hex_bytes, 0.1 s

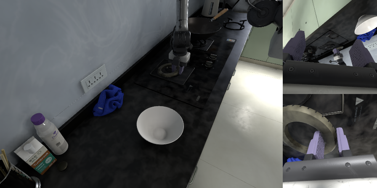R 170 515 724, 1 100 2, 86 0 -50, 29. L 446 364 249, -35 89 29, -94 -32 -14, 94. Base. Camera 630, -3 69 73, 100 5 0

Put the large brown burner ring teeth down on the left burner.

9017BD8688647F6859FD7800800800800800800000800800800
